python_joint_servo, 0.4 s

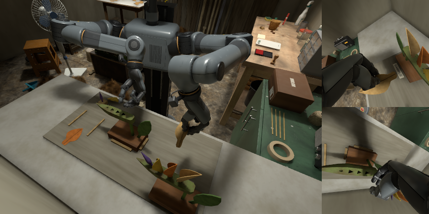R joints 99 44 -77 123 65 -80 -38, 528 47 245, 87 -27 -41, -18 60 -78, 11, tips 17 34 123, 25 61 124, 6 61 124, -13 41 66. L joints 97 75 -82 78 -93 105 -69, 587 315 251, 3 -28 -96, 1 -96 28, 0, tips 17 -40 123, 24 -52 124, 6 -52 123, -14 -42 56. Torso joints 612. Base. Camera 935 305 691, -68 -18 -71, -29 96 4
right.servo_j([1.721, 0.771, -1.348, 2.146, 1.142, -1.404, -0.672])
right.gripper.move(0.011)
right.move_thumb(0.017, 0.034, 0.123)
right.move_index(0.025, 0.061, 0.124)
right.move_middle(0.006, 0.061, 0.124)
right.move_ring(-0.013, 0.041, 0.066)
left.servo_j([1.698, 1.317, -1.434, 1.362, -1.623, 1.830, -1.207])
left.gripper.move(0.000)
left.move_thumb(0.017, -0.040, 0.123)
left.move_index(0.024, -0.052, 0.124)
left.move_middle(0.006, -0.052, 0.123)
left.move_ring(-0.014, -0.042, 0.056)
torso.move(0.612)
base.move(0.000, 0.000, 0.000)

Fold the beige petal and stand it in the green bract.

right.servo_j([1.671, 0.703, -1.530, 2.242, 0.542, -1.490, -0.181])
right.gripper.move(0.014)
right.move_thumb(0.017, 0.032, 0.124)
right.move_index(0.025, 0.062, 0.125)
right.move_middle(0.006, 0.062, 0.125)
right.move_ring(-0.013, 0.041, 0.067)
left.servo_j([1.804, 1.238, -1.435, 1.360, -1.638, 1.820, -1.597])
left.move_thumb(0.020, -0.059, 0.114)
left.move_index(0.023, -0.041, 0.120)
left.move_middle(0.006, -0.045, 0.119)
left.move_ring(-0.013, -0.042, 0.056)
